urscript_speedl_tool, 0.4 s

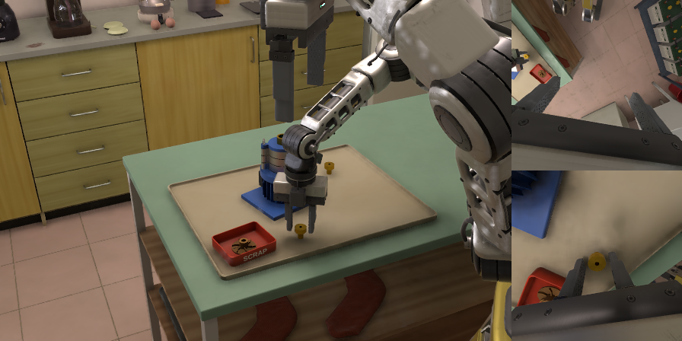R 78 766 1120, 0 100 0, 97 0 -24, 38. L 47 274 686, 0 100 0, -37 0 -93, 110. Base. Camera 804, -1 49 87, 100 3 0

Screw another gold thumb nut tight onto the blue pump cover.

speedl(in_tool([0.000, 0.001, 0.006, 0.00, 0.00, 0.00]), a=5) # right
rq_move(167) # right
speedl(in_tool([0.000, 0.000, 0.000, 0.00, 0.00, 0.00]), a=5) # left
rq_move(0) # left
set_base([0.000, 0.000, 0.000])
